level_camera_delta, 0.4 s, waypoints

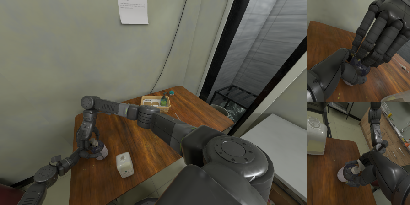R -317 528 299, 0 100 0, -22 0 -98, 45, tips 15 20 124, 21 78 125, 4 81 125, -13 80 121, -28 83 109. L -312 599 301, 85 42 31, 34 0 -94, 62, tips 15 -8 124, 21 -84 126, 4 -86 126, -13 -87 122, -28 -82 109. Base. Head -42 38. Camera 673, 1 63 78, 100 -2 0

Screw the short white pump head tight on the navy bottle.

R500509500500500500505t499495501i500502501m500498500r500500500l500499500 L500500500500500500485t501471496i499517498m500510499r500503500l500501500 B500500500
